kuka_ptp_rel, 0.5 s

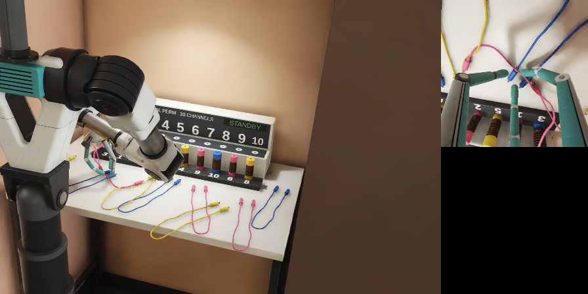R joints 39 8 -72 102 26 -110 10, 485 53 32, 21 -15 -97, 45 89 -4, 27, tips 0 -20 200, 18 10 200, -17 10 199. Torso joints 494. Base. Camera -886 -646 864, 88 19 -43, 25 -97 8

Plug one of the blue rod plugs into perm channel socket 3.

PTP_REL {A1 -1.14, A2 0.23, A3 -1.51, A4 -3.94, A5 -1.38, A6 4.69, A7 -0.56}
GRIP(26.5)
SET_thumb({thumb_x 0.0, thumb_y 1.2, thumb_z 0.8})
SET_index({index_x -1.7, index_y -0.4, index_z 0.0})
SET_middle({middle_x 1.6, middle_y -0.4, middle_z -0.8})
